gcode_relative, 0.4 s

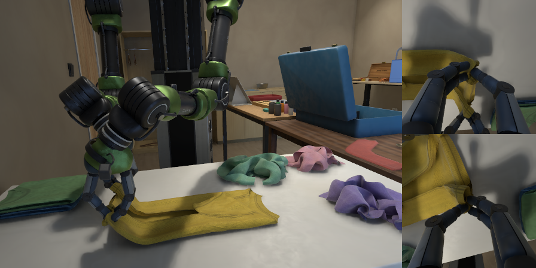R 485 -24 879, 4 -2 -100, 8 -100 2, 0, tips 0 -9 145, 12 3 146, -12 4 145. L 606 27 879, 3 -6 -100, 33 -94 7, 1, tips 0 11 145, 12 -6 146, -12 -6 146. Base. Camera 1034 303 1149, -95 -19 -24, -18 98 -4

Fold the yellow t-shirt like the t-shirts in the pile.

T1 G91 G1 X-11.9 Y30.9 Z44.1 A-3.0 B-1.6 C0.4 S0.0
T2 G91 G1 X-12.2 Y31.6 Z44.3 A-3.8 B-2.3 C0.9 S0.0
